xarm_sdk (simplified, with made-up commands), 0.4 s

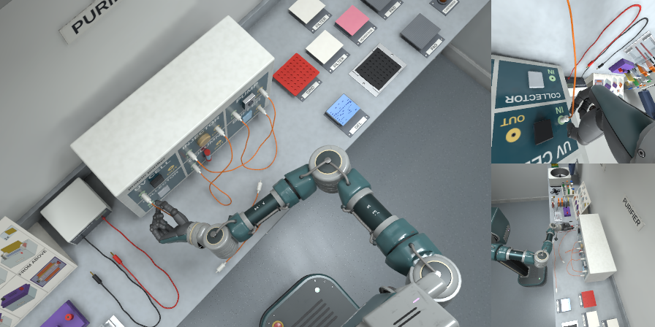R 628 172 201, 100 5 0, -3 66 -75, 8, tips 10 29 121, 21 56 114, 5 47 91, -10 40 66, -21 39 59. Base. Camera 292 161 1483, 20 -19 -96, -66 -76 1
arm.set_servo_cartesian([628.0, 171.6, 200.8, -89.7, 41.4, -87.2])
arm.set_gripper_position(71)
arm.move_thumb(10.1, 28.6, 120.9)
arm.move_index(21.0, 56.2, 113.8)
arm.move_middle(5.4, 47.0, 91.1)
arm.move_ring(-9.7, 40.0, 65.8)
arm.move_little(-20.9, 39.4, 59.1)
base.move(0.0, 0.0, 0.0)

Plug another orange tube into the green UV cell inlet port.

arm.set_servo_cartesian([629.7, 171.6, 200.2, -89.7, 41.4, -87.2])
arm.set_gripper_position(125)
arm.move_thumb(8.4, 23.0, 123.8)
arm.move_index(21.0, 58.2, 117.1)
arm.move_middle(5.4, 47.0, 93.6)
arm.move_ring(-9.8, 39.9, 65.8)
arm.move_little(-20.7, 39.4, 59.3)
base.move(0.2, 0.0, 0.0)
